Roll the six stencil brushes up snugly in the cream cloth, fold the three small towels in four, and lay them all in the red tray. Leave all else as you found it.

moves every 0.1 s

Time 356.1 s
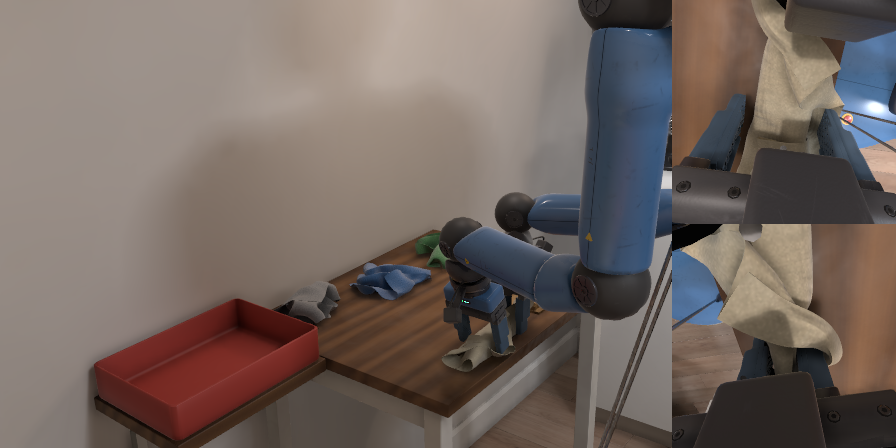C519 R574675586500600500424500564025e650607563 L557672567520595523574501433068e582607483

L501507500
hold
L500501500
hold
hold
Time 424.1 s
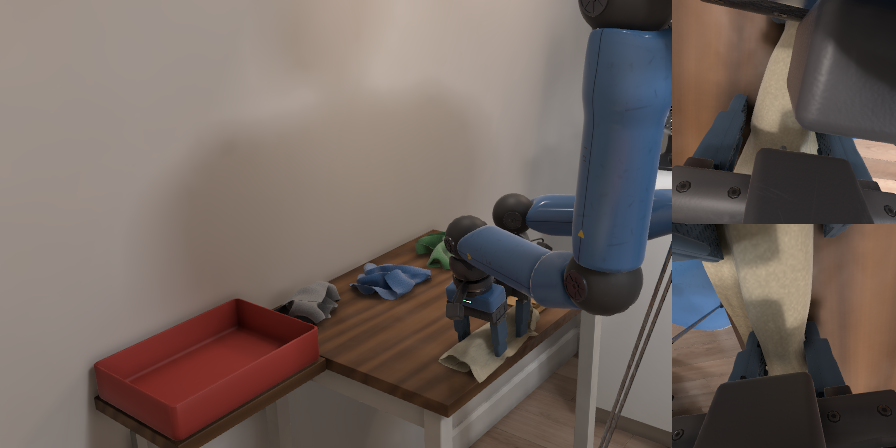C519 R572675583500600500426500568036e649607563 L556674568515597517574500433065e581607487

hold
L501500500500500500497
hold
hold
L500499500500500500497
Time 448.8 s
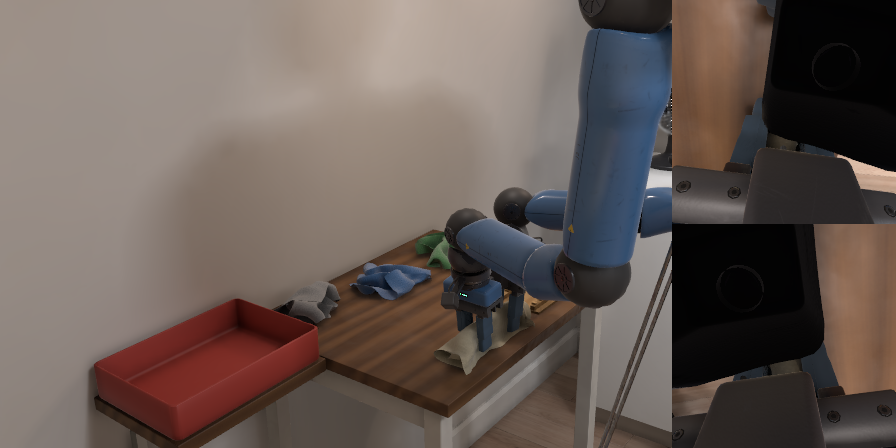C519 R570674586492599492428500570029e649606564 L554675571509599509571500430029e579607492

R500498500500500500497 L499498500500500500497
R500498500500500500497 L499498501500500500497
R500498500500500500497 L500498501500500500497
R500499500499500500497 L500498500500500500497
R500499500499500500497 L500498500
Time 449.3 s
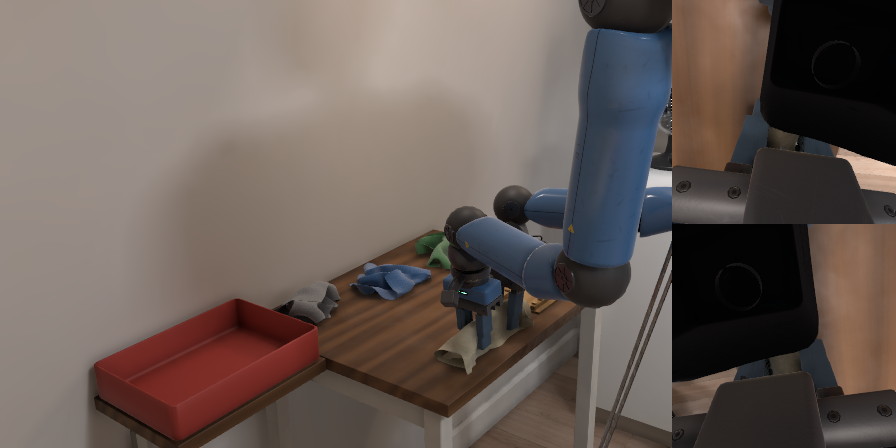C519 R569673586492599491429500570028e649606564 L554674571509599509571500430028e579606492

R500498500500500500497 L500498500
R500498500500500500497 L500498500
R500499500500500500497 L500498500500500500497
R500499500500500500497 L499498500
R499498500500500500497 L499498501500500500497
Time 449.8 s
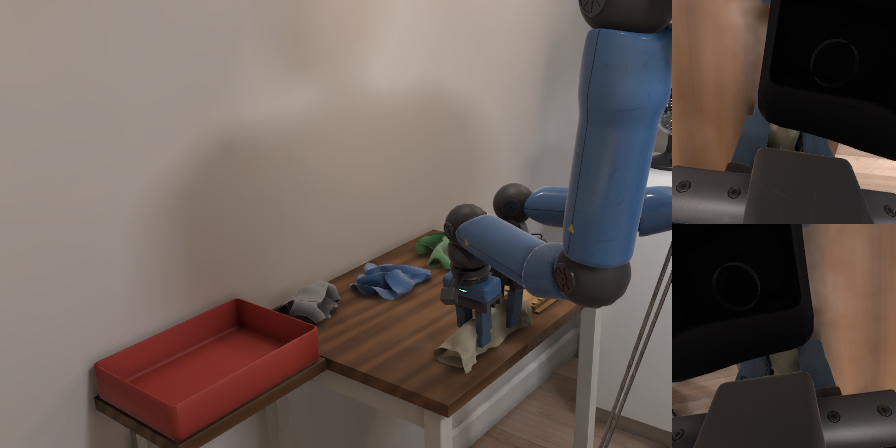C519 R569672587492599491429500570026e649606564 L554673571508599509571500430027e579606492

R500498500500500500497 L500498501500500500497
R500498500500500500497 L500498501500500500497
R500498500500500500497 L500498500500500500497
R499498500500500500497 L499497500500500500497
R499497500 L499497500500500500497
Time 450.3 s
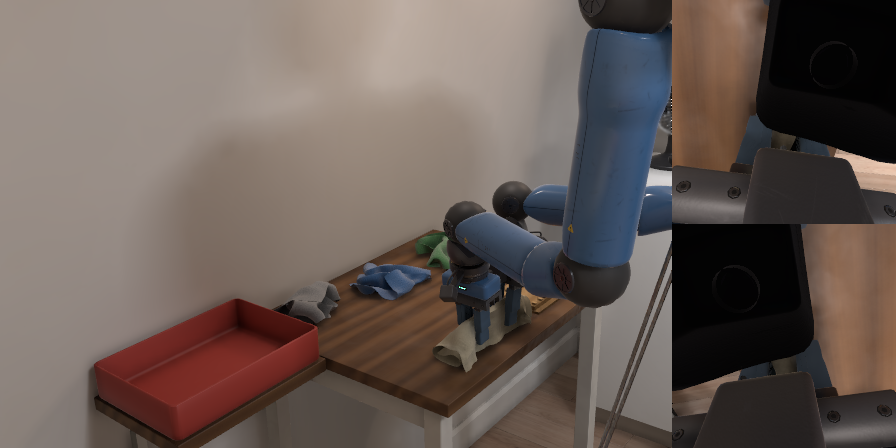C519 R569671587492599491429500570023e649606564 L553671571508599509571500430023e578606492

R500497501500500500497 L500497501500500500497
R500497501 L500497501
R499497500500500501497 L500497500500500500497
R499497500 L499497500
R500498500500500500497 L500498501500500500497
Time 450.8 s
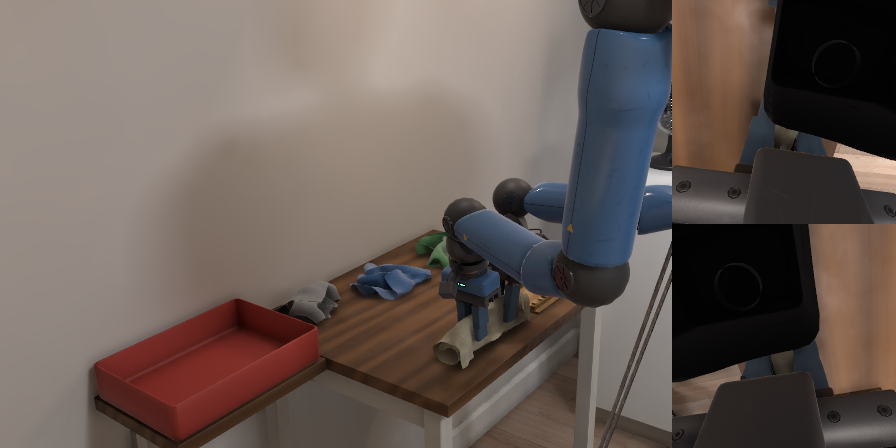C519 R569670587491599491429500570019e649606564 L553670571508599509571500430019e578606492

R500498501 L500498501
R499497501500499500497 L499497501500500500497
R499497500500499500497 L499497500500500500497
R500497500500500500497 L500497500500500500497
R500497500 L500497500500500500497
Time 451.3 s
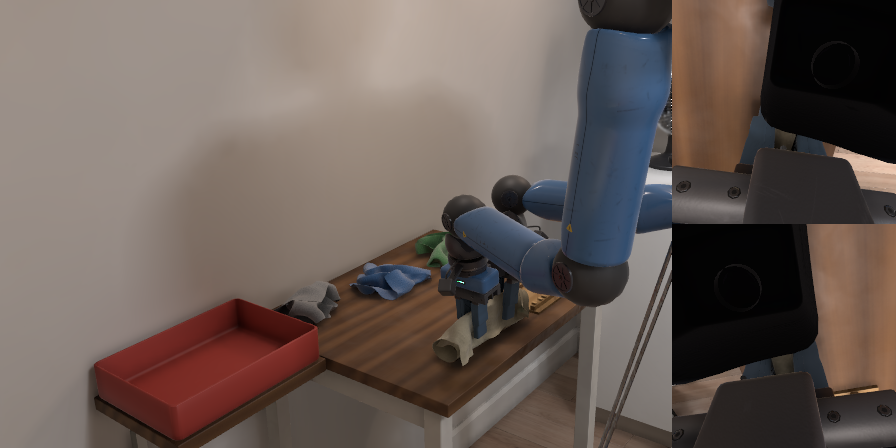C519 R568669587491599491429500570019e648606564 L553669572508599509571500430019e578606493

R500498500500500500497 L500498500500500500497
hold
R500500500500500500497 L500500500500500500497
R500500500500500500497 L500500500500500500497
R500500500500500500497 L500500500500500500497
R500499500500500500496 L500499500500500500496
R499497501 L499497501
R498496501 L499496502
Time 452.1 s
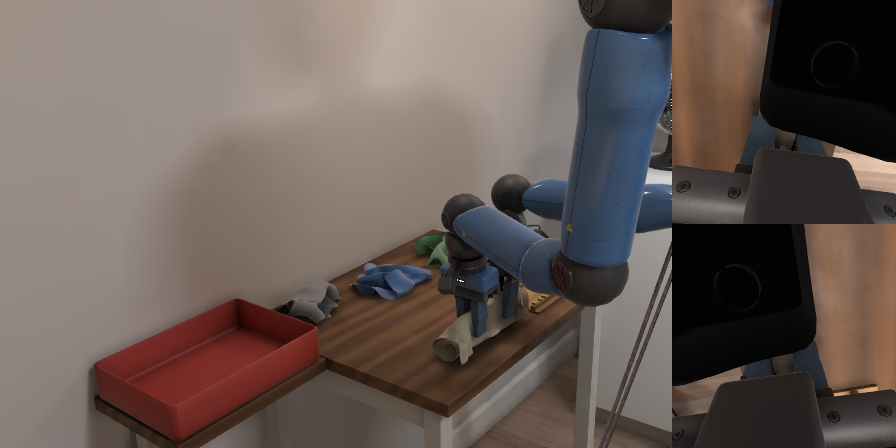C519 R568668588491599491429500570019e648606564 L553668572508599509571500430019e578606493

R498495502 L498495502
R498495502500499500500 L498495502
R498495502 L498495502
R498495502 L498495502
R498495502 L498495502
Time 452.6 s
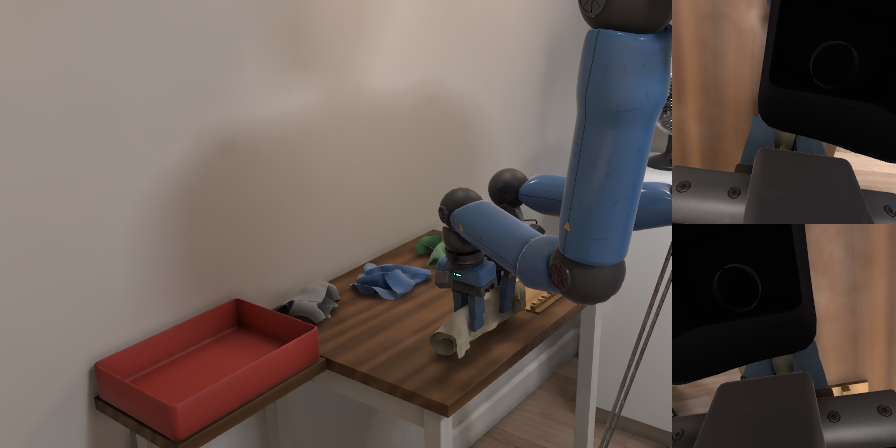C519 R567666589491599491429500570019e647606565 L551666573508599509571500430019e578606494

R498496502 L498496502
R497496502 L498496503
R497496503 L497496503
R496496503 L497495503
R496496503 L497495503
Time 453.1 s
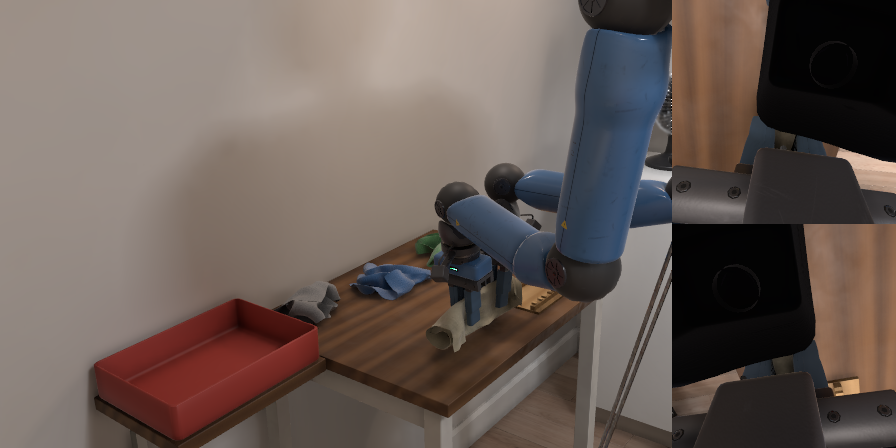C519 R566664590491599491428500570019e645606566 L550663574508599509571500430019e577606496

R496495504 L496496504
R496495504 L496496504
R497496504 L496495504
R497496503 L497496503
hold
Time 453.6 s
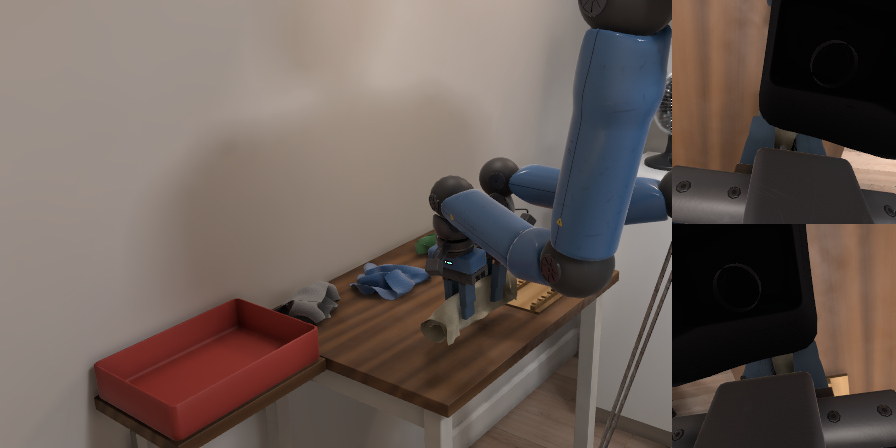C519 R564661592491599491429500570019e642605567 L548661576508599509571500430019e575606498

hold
L500499500
hold
R497497503 L497497503
R492492508 L492492508
R489488511 L489488511
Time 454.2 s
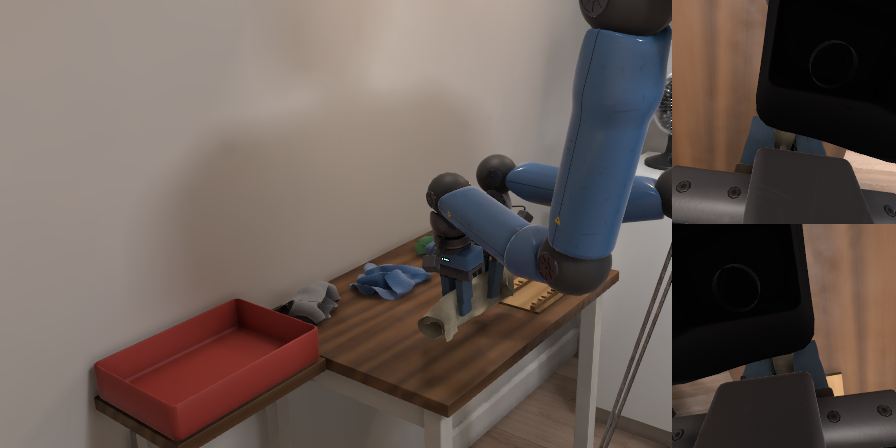C519 R562660594491599491429500570019e640605568 L546660578508599509571500430019e574605500

R488487511 L488487511
R488488512 L488487512
R488488512 L488488512
R488489512501500500500 L488489512
R488490511 L488489511
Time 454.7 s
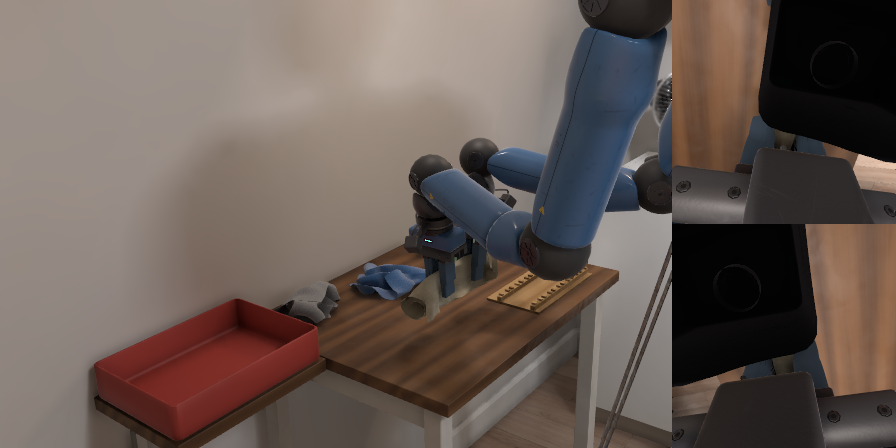C519 R555653601491599491429500570019e632603572 L539653585509599509571500430019e570603508

R488491512 L488491512
R487493512 L488493512
R487495512 L487494513
R487495513 L487495513
R487495513 L487495513
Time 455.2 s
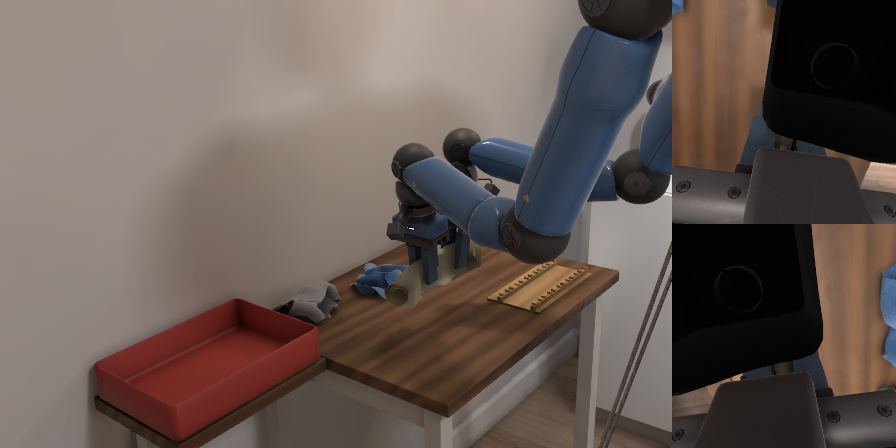C519 R548650607491599491428500570019e624599577 L532650591509599508571500430019e565599516

R487496512 L487495513
R487496512 L487495513
R487495513 L487495512
R487495513 L487495513
R487496513 L487496513
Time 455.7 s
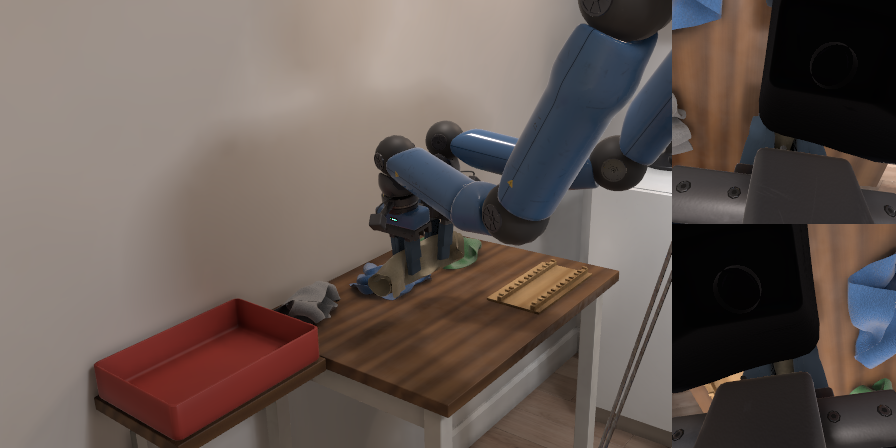C519 R541647615491599491428500570019e616594582 L525647599509599508571500430019e559594524

R487497513 L487496513
R486497513 L487496513
R486496513 L487497513
R487497512 L487497513
R490498509 L490497510
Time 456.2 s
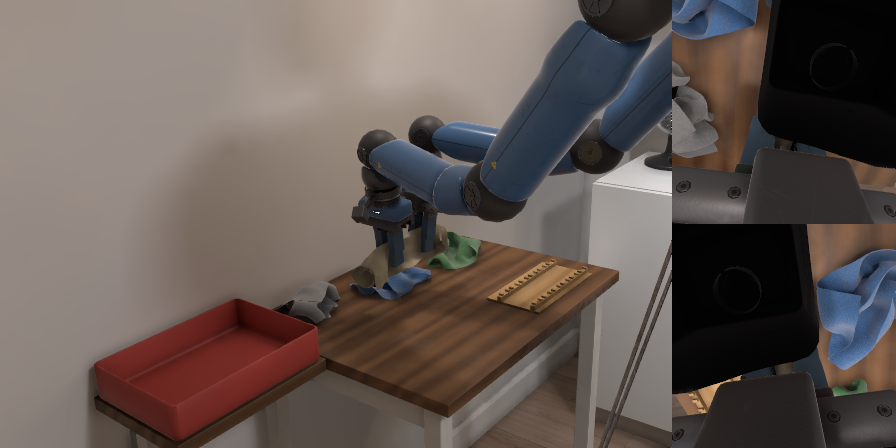C519 R533646622492599491428500570019e608587588 L518646606509599508571500430019e553588532

R495498504 L495498504501500500500
hold
hold
L501499500
hold
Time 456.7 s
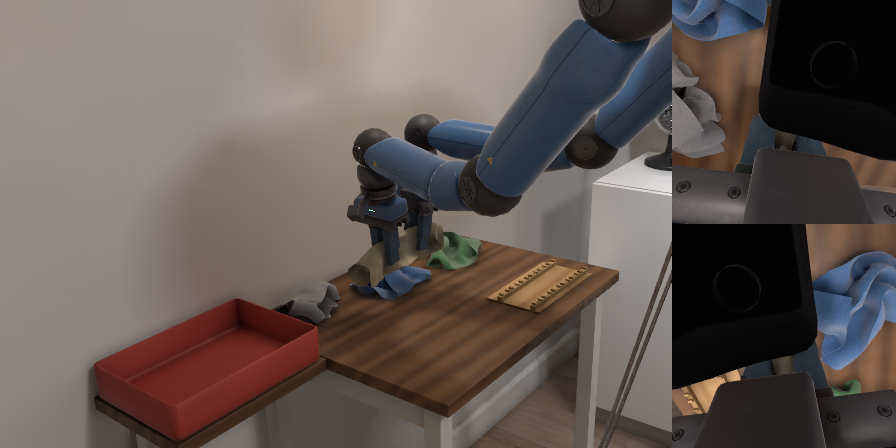C519 R532646623491599492428500570019e607586589 L516646607509599509571500430019e552587533

hold
R500500500
B500502500
B500503500
B501504500
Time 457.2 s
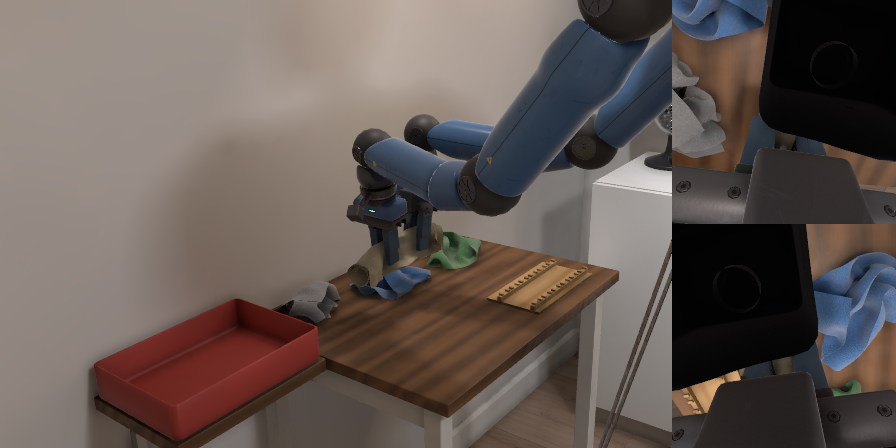C519 R532646623491599492429500570019e607586588 L516646607509599509571500430019e552586533

B501505500
B501507500
R500500500 B501508500
B501508500
B501509500
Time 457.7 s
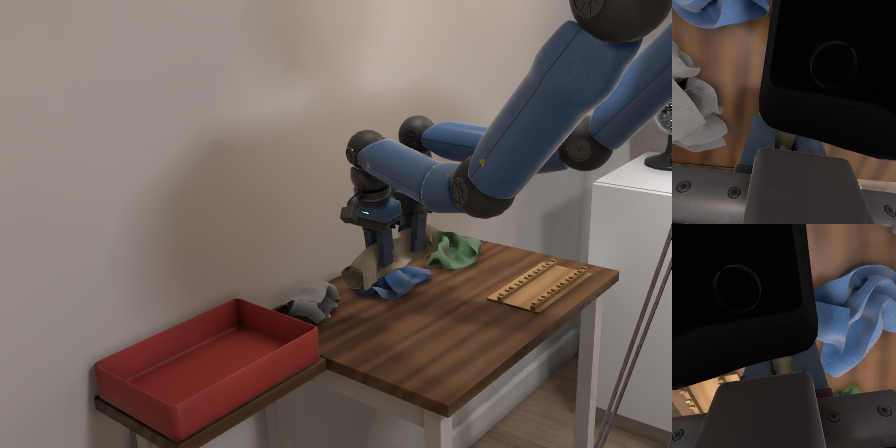C519 R529646620491599492429500570019e604586586 L513646605509599509571500430019e549586530

B501509500
B501510500
B501510500
B502510500
B502510500
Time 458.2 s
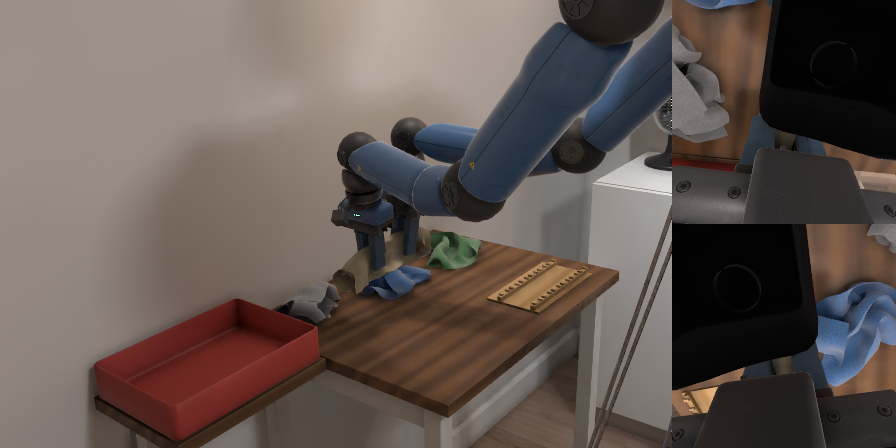C519 R524646617491599492429500570019e599586583 L509646601509599509571500430019e545586527

B501510500
B501510500
B501509500
B501509500
B501508500
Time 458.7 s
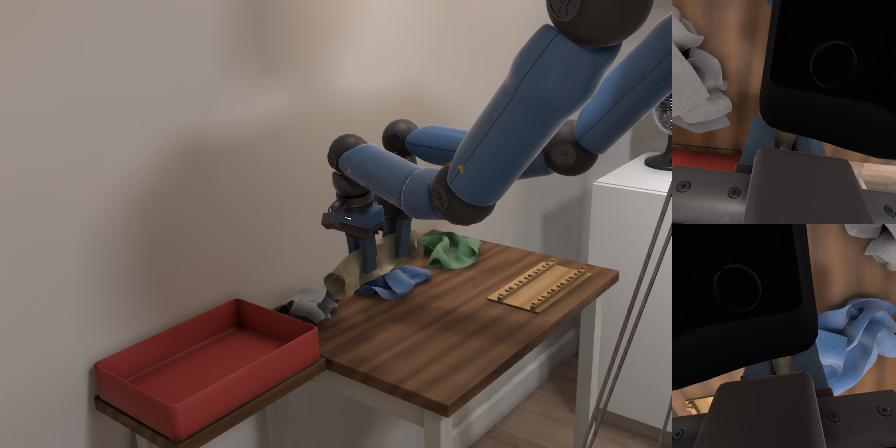C519 R520646614491599492429500570019e595586579 L505646598509599509571500430019e541586524

B501507500
B501506500
B501505500
B501504500
hold
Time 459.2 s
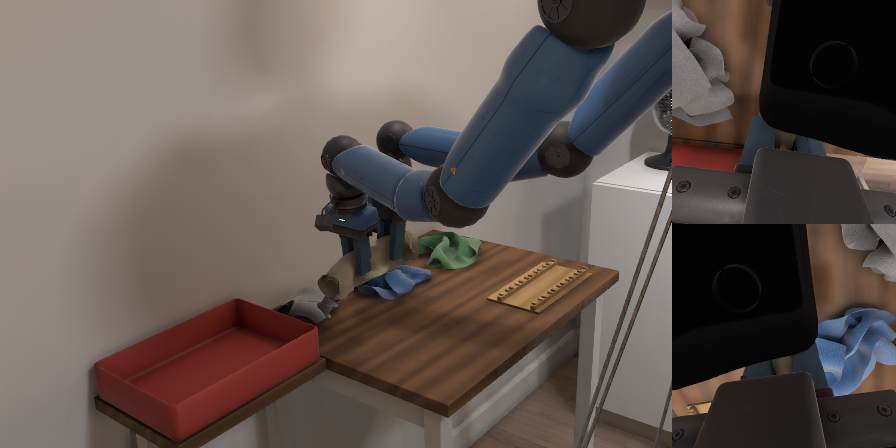C519 R518646612491599492429500570019e592586578 L502646596509599509571500430019e538586522

B500501500
hold
B500502500
B500503500
B501504500
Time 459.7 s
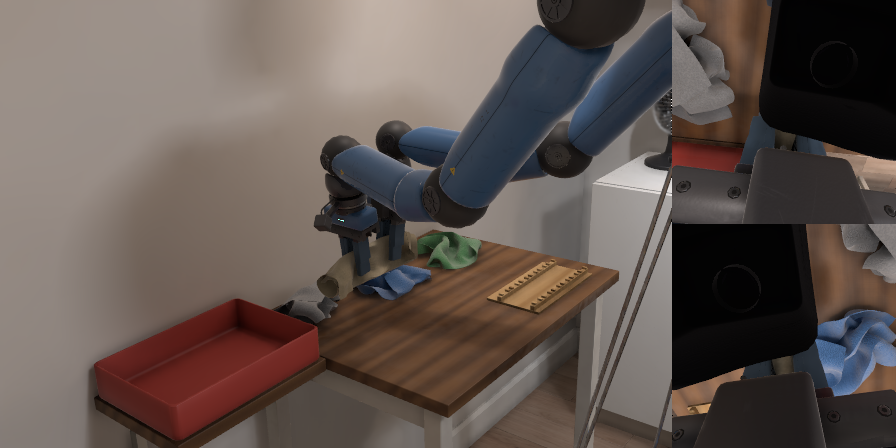C519 R517646611491599492429500570019e592586577 L502646595508599509571500430019e537586521

B501504500
B501505500
B501507500
B501508500
B501508500
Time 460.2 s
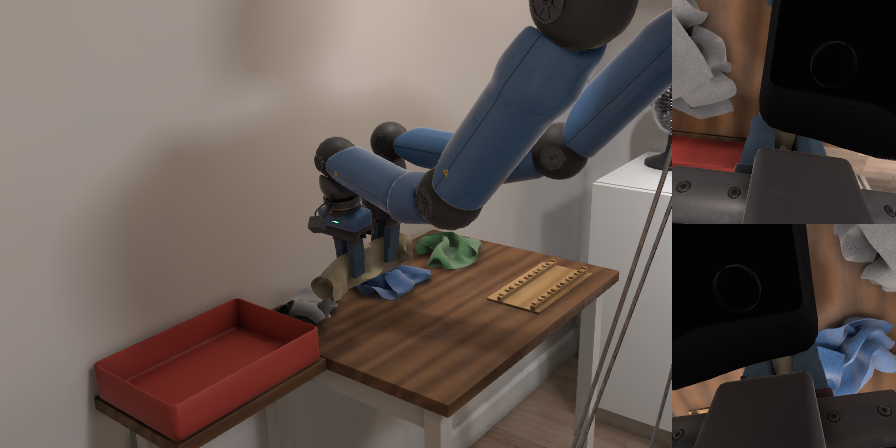C519 R514646609491599492429500570019e589586575 L499646594509599509571500430019e535586519

B501509500
B501510500
B501510500
B501510500
B502510500
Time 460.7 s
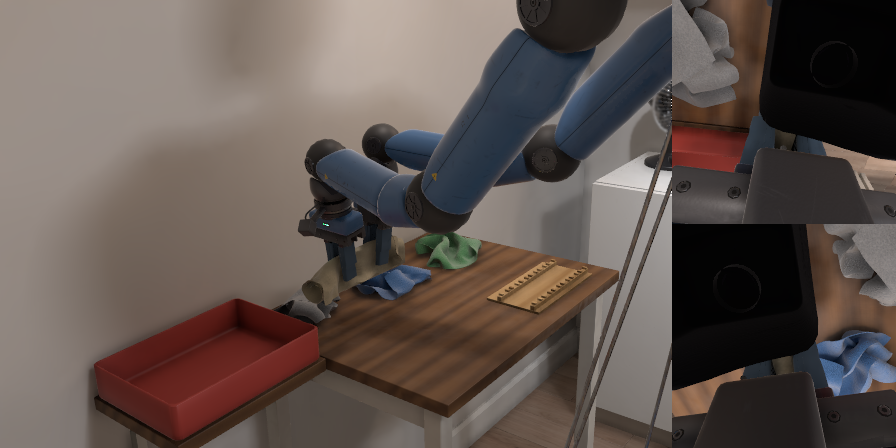C519 R510646606491599492429500570019e585586572 L495646590509599509571500430019e531586516

B502510500
B501510500
B501510500
B501510500
B501509500
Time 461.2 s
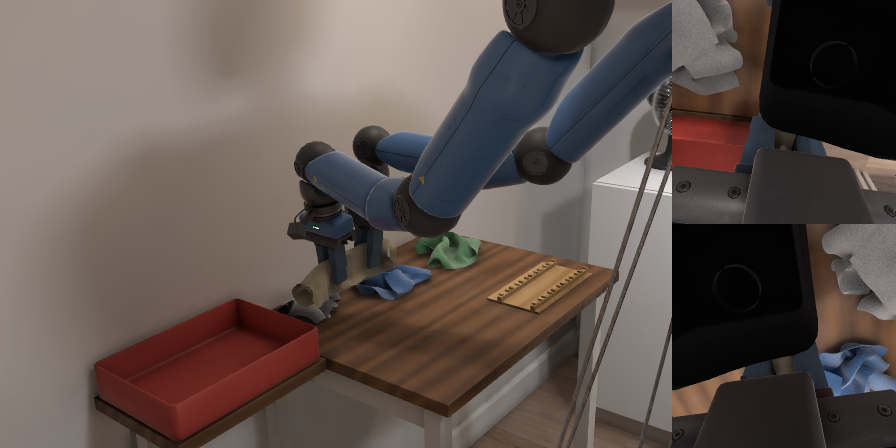C519 R506646602491599492429500570019e581586568 L490646587509599509571500430019e526586513

B501508499
B501507500
B501507500
B501506500
B501505500
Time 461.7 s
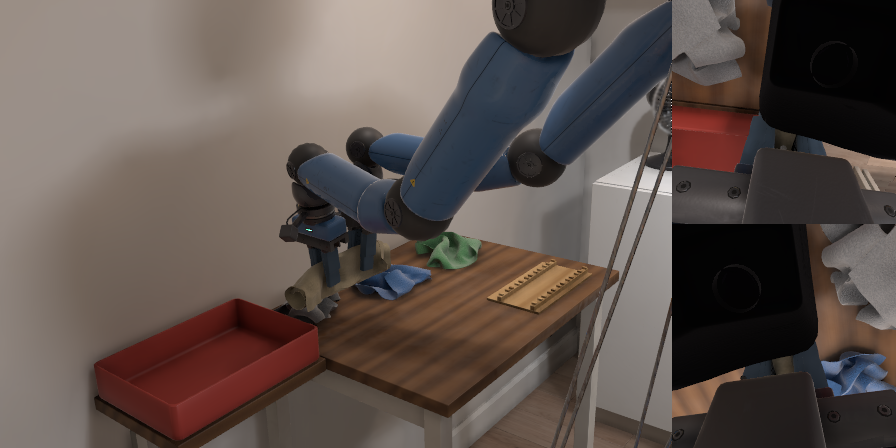C519 R503646600491599492429500570019e578586566 L487646584509599509571500430019e523586510

B501504500
hold
B500501500
hold
B500501500
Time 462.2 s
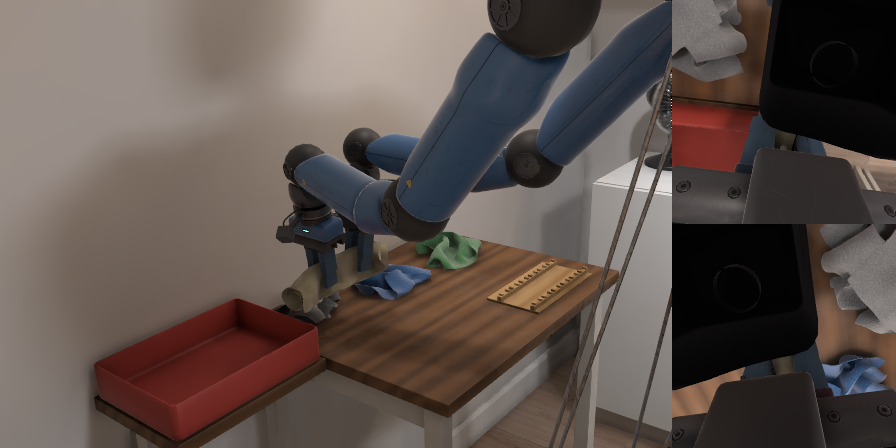C519 R502646599491599492429500570019e577586565 L486646584509599509571500430019e522586509

B500502500
B500504500
B501505500
B501506500
B501506500
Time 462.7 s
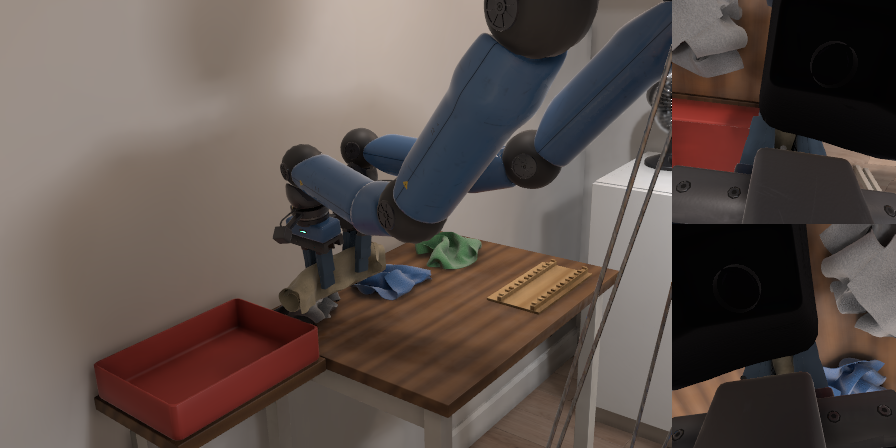C519 R500646598491599492429500570019e575586564 L485646582509599509571500430019e520586508

B501507500
B501508500
B501509500
B501509500
B501510500
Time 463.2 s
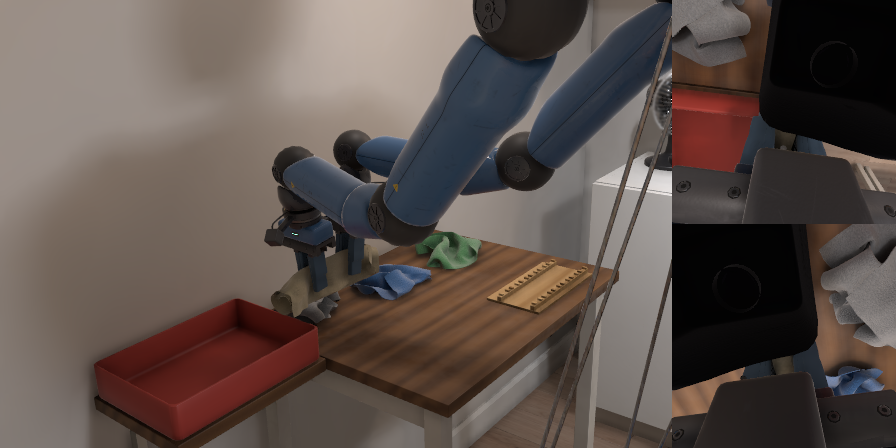C519 R497646595491599492429500570019e571586561 L481646579509599509571500430019e517586505

B501510500
B502510500
B502510500
B502511500
B501510500
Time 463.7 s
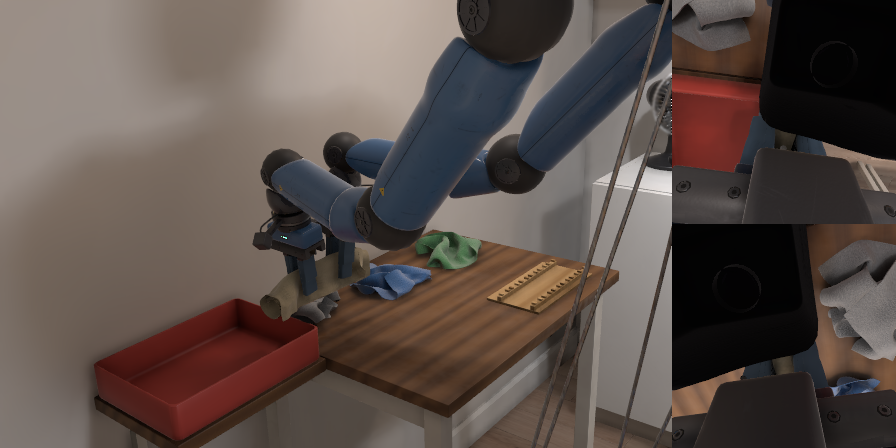C519 R492646592491599492429500570019e567586558 L476646576509599509571500430019e512586502

B501510500
B501509500
B501509500
B501508500
B501507500
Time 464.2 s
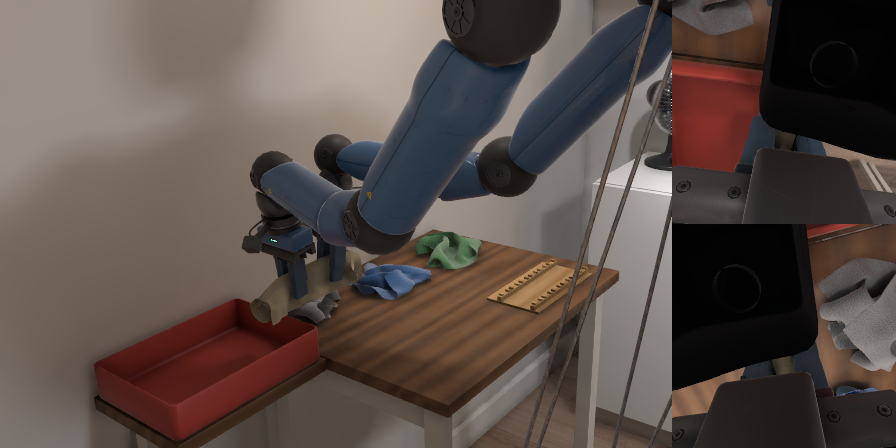C519 R488646589491599492429500570019e563586554 L473646573509599509571500430019e508586499

B501506500
B501505500
B501504500
B500503500
hold
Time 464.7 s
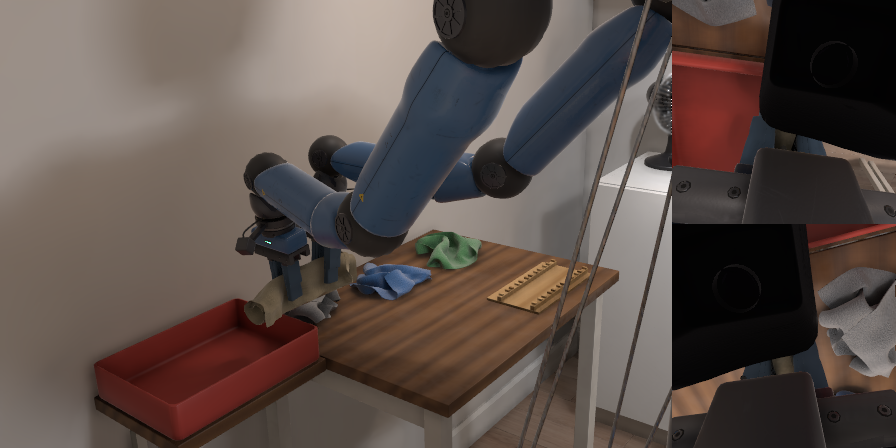C519 R486646587491599492429500570019e561586553 L470646571509599509571500430019e506586497

hold
B500501500
B500502500
B501503500
B501504500
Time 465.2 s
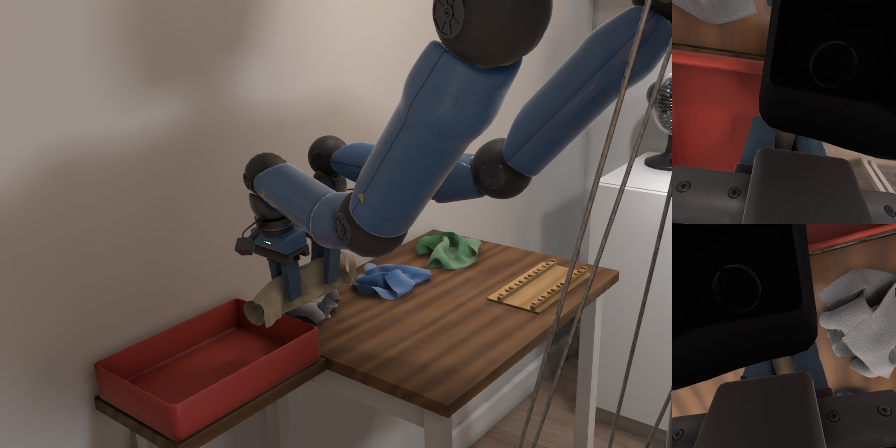C519 R486646587491599492429500570019e560586552 L470646571509599509571500430019e506586497

B501505500
B501506500
B501507500
B501508500
B501508500
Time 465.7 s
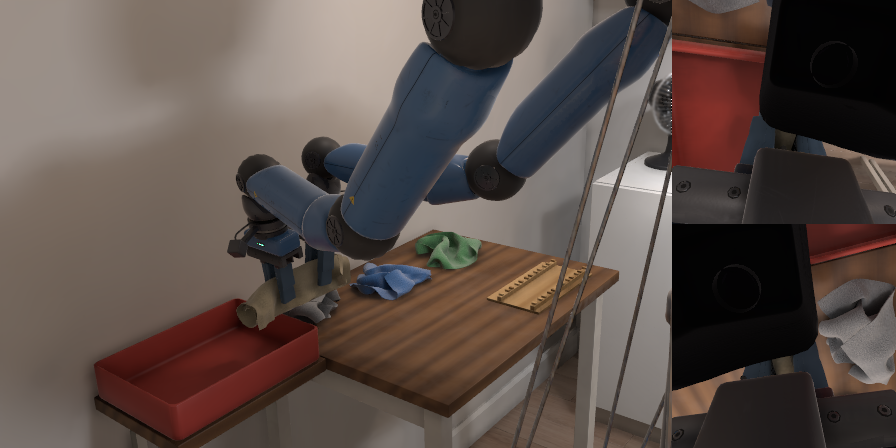C519 R482646585491599492429500570019e557586550 L467646569509599509571500430019e503586495

B501509500
B501509500
B501510500
B501510500
B502510500
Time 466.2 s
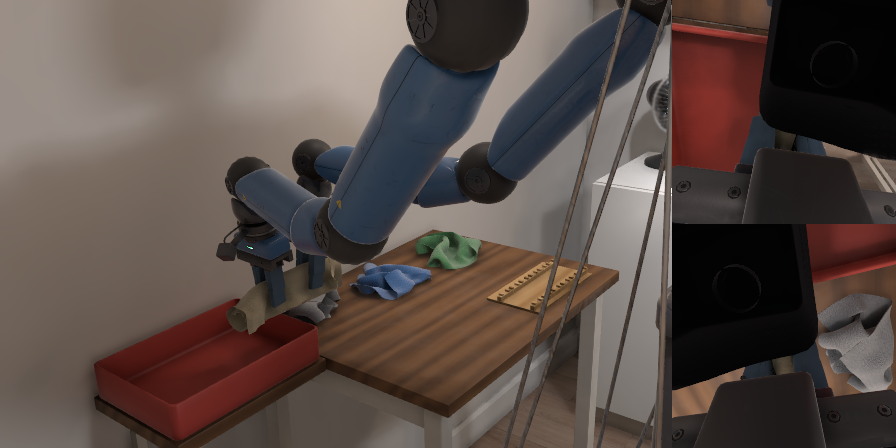C519 R479646582491599492429500570019e553586547 L463646566509599509571500430019e499586491

B502510500
B501511500
B501510499
B501510499
B501509500
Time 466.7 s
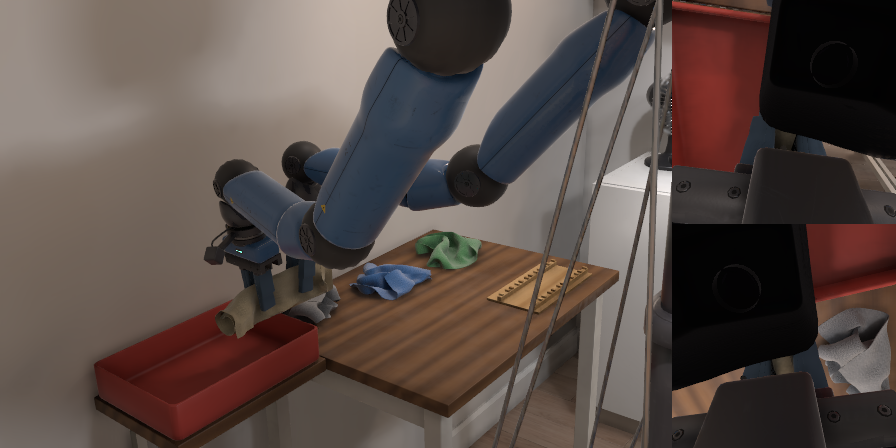C519 R474646578491599492429500570019e549586544 L458646562509599509571500430019e494586488

B501509501
B501508500
B501507500
B501506500
B501506500
